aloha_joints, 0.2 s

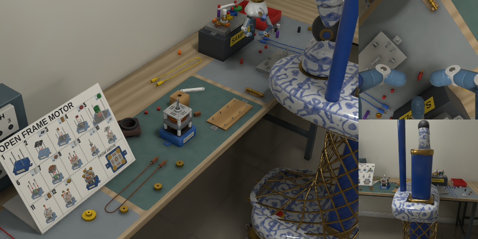R joints -21 8 -28 132 7 42 -31, 372 -28 199, -1 1 -100, 95 32 0, 35, tips 0 -26 132, 22 12 132, -22 12 132. Torso joints 580. Base. Camera -580 1676 1257, 49 -62 -61, -79 -62 0
[-0.371, 0.134, -0.496, 2.305, 0.114, 0.732, -0.536, 0.25, 0.000, -0.026, 0.132, 0.022, 0.012, 0.132, -0.022, 0.012, 0.132, 0.580, 0.000, 0.000, 0.000]

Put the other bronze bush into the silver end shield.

[-0.286, 0.158, -0.579, 2.313, 0.137, 0.708, -0.643, 0.25, 0.000, -0.026, 0.132, 0.022, 0.013, 0.132, -0.022, 0.012, 0.132, 0.580, 0.000, 0.000, 0.000]
